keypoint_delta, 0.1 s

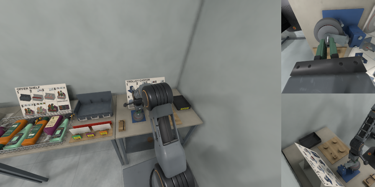R -22 630 529, 0 100 0, -32 0 95, 12. Base. Camera 1582, 0 63 78, 100 0 0

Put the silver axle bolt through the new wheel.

R500505499498499505501499497 B500500500
